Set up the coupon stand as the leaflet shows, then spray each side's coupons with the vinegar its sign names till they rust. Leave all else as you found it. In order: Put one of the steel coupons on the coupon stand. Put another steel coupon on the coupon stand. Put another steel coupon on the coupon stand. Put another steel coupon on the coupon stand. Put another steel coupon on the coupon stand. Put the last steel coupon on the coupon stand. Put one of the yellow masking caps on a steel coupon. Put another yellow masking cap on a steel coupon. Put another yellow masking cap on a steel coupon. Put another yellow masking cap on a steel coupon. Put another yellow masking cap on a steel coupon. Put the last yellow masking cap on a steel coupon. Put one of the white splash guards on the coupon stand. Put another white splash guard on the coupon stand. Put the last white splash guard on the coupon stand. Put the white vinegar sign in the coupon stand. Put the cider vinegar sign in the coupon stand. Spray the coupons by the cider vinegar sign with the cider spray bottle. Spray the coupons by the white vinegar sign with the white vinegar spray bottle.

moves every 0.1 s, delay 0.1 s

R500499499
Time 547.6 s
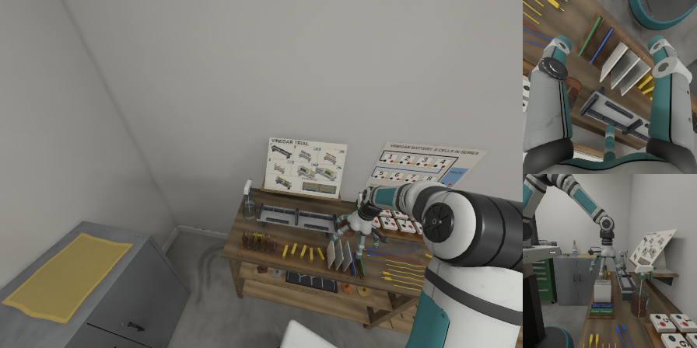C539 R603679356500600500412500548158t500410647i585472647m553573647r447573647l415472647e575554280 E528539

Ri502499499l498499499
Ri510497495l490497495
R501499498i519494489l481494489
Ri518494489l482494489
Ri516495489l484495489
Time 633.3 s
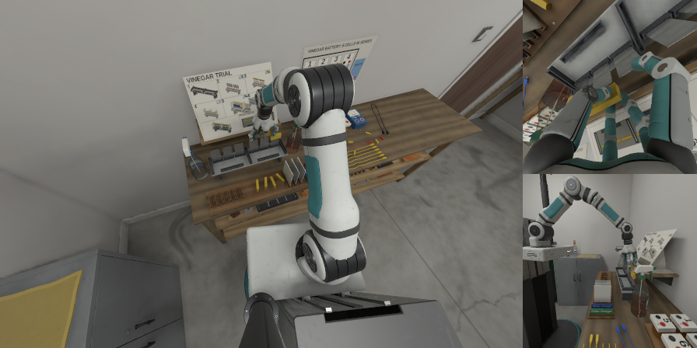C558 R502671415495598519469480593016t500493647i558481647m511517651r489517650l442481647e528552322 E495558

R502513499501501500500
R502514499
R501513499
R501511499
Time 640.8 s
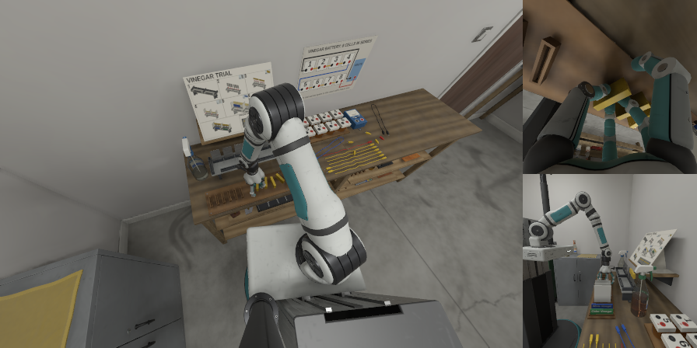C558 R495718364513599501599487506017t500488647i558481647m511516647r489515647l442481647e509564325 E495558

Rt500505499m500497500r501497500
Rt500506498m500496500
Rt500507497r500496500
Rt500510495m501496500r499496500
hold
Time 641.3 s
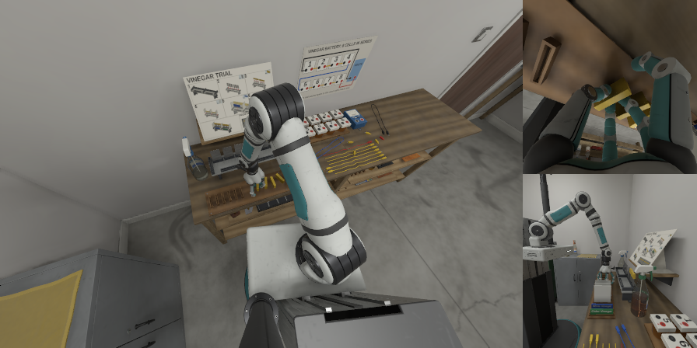C558 R495718364513599501599487506016t500490648i558481647m511516649r490516649l442481647e509564325 E495558

R502499500
R502492500500498500500
R501482500500495501500
R500471505500485501500
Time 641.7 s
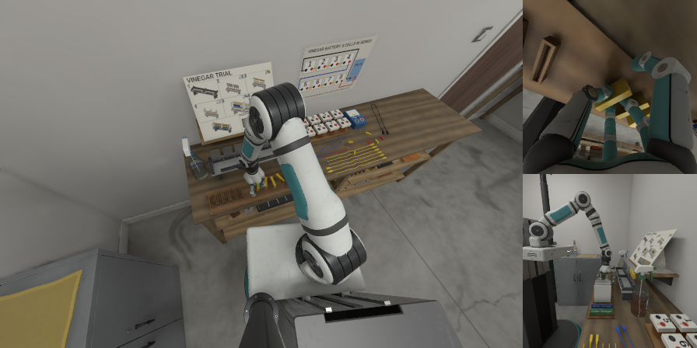C558 R496717364513599501599487506016t500492647i558481647m512517650r489517650l442481647e510563324 E495558

R500465512500475501500
R499464522500469502500
R499466530499467502500
R499466535499467501500
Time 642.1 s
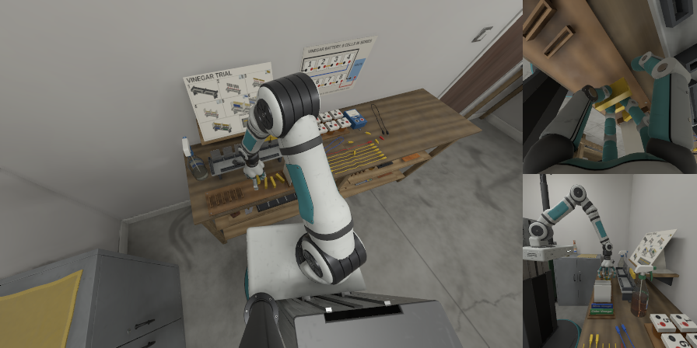C558 R495703370510599504592489538016t500492647i558481647m512517650r489517650l442481647e515555319 E495558

R498467534500467501500
R498467534500467502500
R498467534501466501500
R499466534502466500500
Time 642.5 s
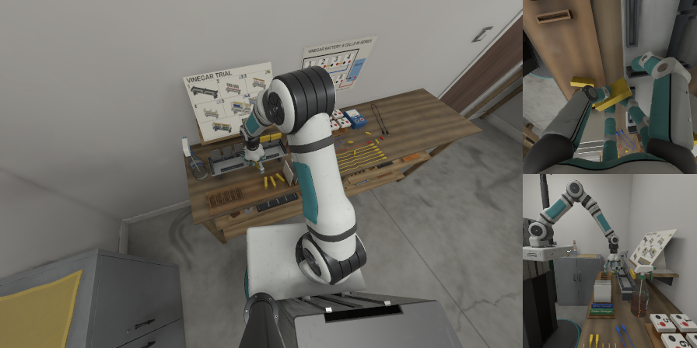C558 R494690385505600507563491577016t500492647i558481647m512517650r489517650l442481647e520552318 E495558

R498467534502466500500
R498467534502466500500
R499468534503467499500
R499473531503467499500
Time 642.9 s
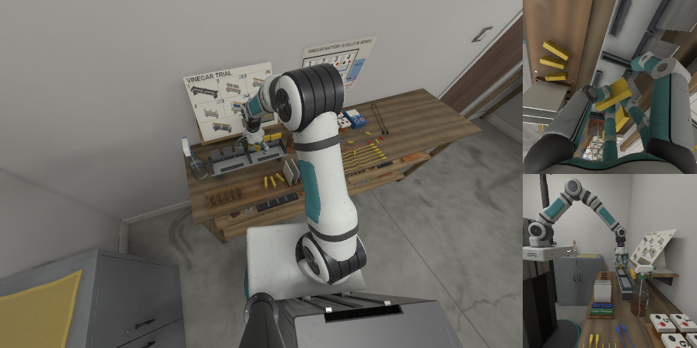C558 R492676400500599511518489598016t500492647i558481647m512517650r489517650l442481647e523551318 E495558

R499480527503469499500
R500493517503476500500
R501503506502484500500
R501506500501492500500
